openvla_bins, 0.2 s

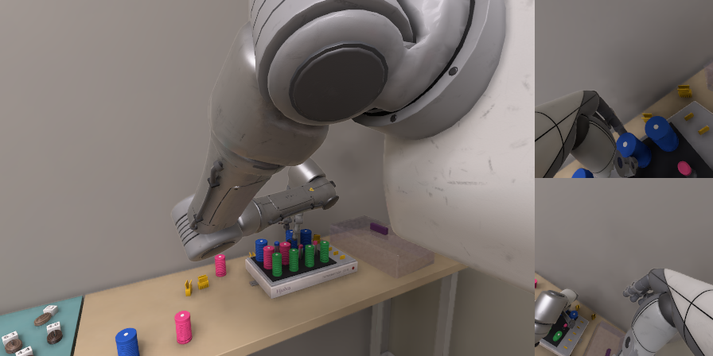R 246 -232 746, 3 98 21, -43 -18 88, 104, tips 9 -10 133, 25 112 135, 7 113 135, -11 113 131. L 73 170 922, 3 98 21, 44 17 -88, 19, tips 14 -25 134, 17 -73 135, 7 -48 68, -12 -47 60. Base. Camera 466, -2 -98 -21

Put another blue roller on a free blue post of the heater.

128 128 128 128 128 128 255 128 128 128 128 128 128 128 128 128 128 128 128 128 130 129 128 128 128 9 128 133 129 127 124 130 128 128 128 128 128 128 128 128 128
